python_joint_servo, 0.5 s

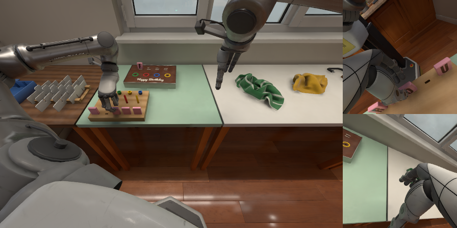R joints 106 37 -68 98 -105 93 -98, 559 54 247, 0 0 -100, 100 0 0, 104, tips 9 -10 133, 25 112 135, 7 113 135, -11 113 131. L joints 35 93 -29 118 131 -107 -113, 381 455 87, 0 0 -100, 90 43 0, 23, tips 15 -31 134, 26 -70 135, 7 -70 135, -11 -43 71. Torso joints 568. Base. Camera 126 37 486, 60 29 -74, 43 -90 0
right.servo_j([1.850, 0.648, -1.191, 1.705, -1.838, 1.617, -1.706])
right.gripper.move(0.104)
right.move_thumb(0.009, -0.010, 0.133)
right.move_index(0.025, 0.112, 0.135)
right.move_middle(0.007, 0.113, 0.135)
right.move_ring(-0.011, 0.113, 0.131)
left.servo_j([0.608, 1.632, -0.511, 2.059, 2.282, -1.872, -1.966])
left.gripper.move(0.023)
left.move_thumb(0.015, -0.031, 0.134)
left.move_index(0.026, -0.070, 0.135)
left.move_middle(0.007, -0.070, 0.135)
left.move_ring(-0.011, -0.043, 0.071)
torso.move(0.568)
base.move(0.000, 0.000, 0.000)

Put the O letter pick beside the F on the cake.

left.servo_j([0.571, 1.609, -0.527, 2.071, 2.224, -1.838, -1.986])
left.gripper.move(0.005)
left.move_thumb(0.017, -0.040, 0.134)
left.move_index(0.026, -0.061, 0.135)
left.move_middle(0.007, -0.061, 0.135)
